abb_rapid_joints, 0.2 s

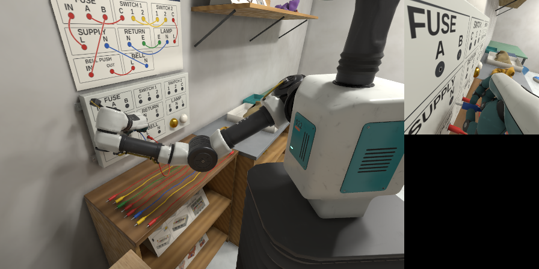R joints 53 -2 57 -64 -110 115, 572 -378 1027, 24 -49 -84, -62 -74 26, 1, tips 17 34 106, 19 57 108, 6 45 65, -10 42 58, -21 41 52. Torso joints 339. Base. Camera 320 383 1404, -4 -88 -47, -100 4 0
MoveAbsJ [53.0,-1.5,57.3,-63.8,-110.0,115.0], vmax, fine, tool0;
g_MoveTo 1.3;
Set_thumb [17.4,34.3,106.1];
Set_index [18.9,56.6,108.2];
Set_middle [6.5,44.5,64.9];
Set_ring [-9.8,42.4,57.7];
Set_little [-21.5,40.9,52.5];
Set_torso [338.6];
Set_base [0.0,0.0,0.0];

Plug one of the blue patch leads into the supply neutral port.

MoveAbsJ [53.0,-1.5,57.3,-63.8,-110.0,114.9], vmax, fine, tool0;
g_MoveTo 0.0;
Set_thumb [17.4,37.1,105.3];
Set_index [19.5,52.6,106.2];
Set_middle [6.5,43.6,66.4];
Set_ring [-9.8,41.5,58.8];
Set_little [-20.8,40.5,53.1];
